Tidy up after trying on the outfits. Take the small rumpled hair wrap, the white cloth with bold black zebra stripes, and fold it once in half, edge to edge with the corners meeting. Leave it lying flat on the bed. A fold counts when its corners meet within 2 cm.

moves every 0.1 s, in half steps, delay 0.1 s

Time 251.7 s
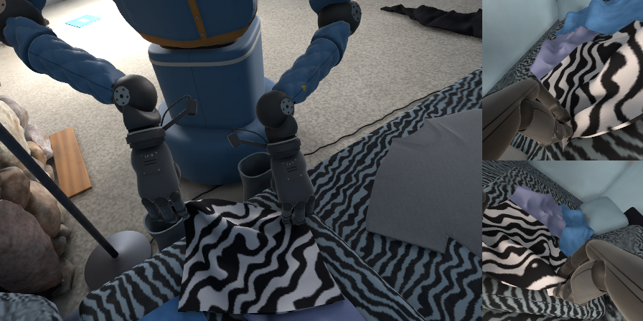C545 R458611332500600500520500402001t516536625i524554625m506553627r487548621e389538395 L510630337500600499474501597000t516464624i524448626m506447626r487452621e550565424

L500482512
R498494501 L499462510e515490498
R498490501 L498444513e520488498
R498484501 L498434515e519488500
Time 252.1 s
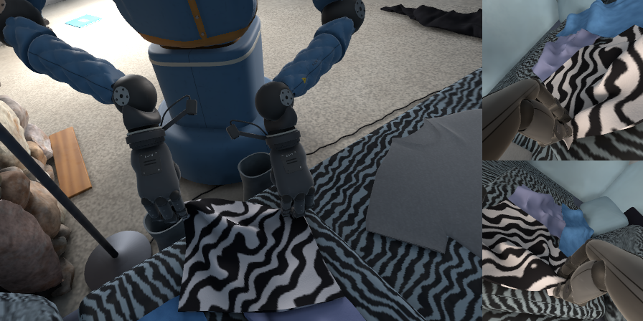C545 R458610331500600500520500402001t516536625i524554625m506553627r487548621e389538395 L510624339500600500474500597000t516463624i524448625m506448625r487452621e552564425

R498480501500498500500 L499430517500498500500e519490500
R497468499500496500500 L498426520
R495460499500494500500 L497428523500496500500
R496452498500492500500 L495428524500494500500
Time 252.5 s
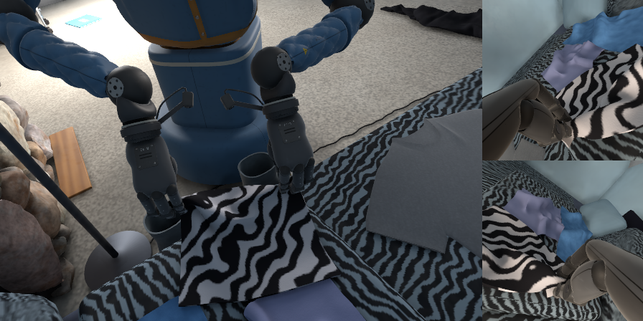C545 R458604331500600500523500403001t516536625i524554625m506553627r487548621e386535394 L510607344500600499472501596000t515463624i524448625m506448625r487452621e557561426

R497448499500492500500 L496430525502494499500
R496444500500490500500 L495430526502494499500
R495440503500486500500 L490430529500492500500e495500487
R495436508500484500500 L487432533500488500500e488504484
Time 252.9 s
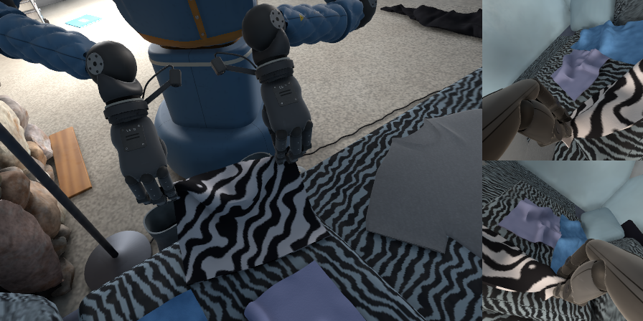C545 R457594331500600500530500404001t516536625i524554625m506553627r487548621e382530391 L509594349500600500468500595000t515463624i524448625m506448625r487452621e558561426

R493436511500482500500 L487436533502486499500
R492440514502478499500 L483442538502484499500
R491446512502476499500 L481450539500484500500
R493462509500480500500 L483466531500488500500
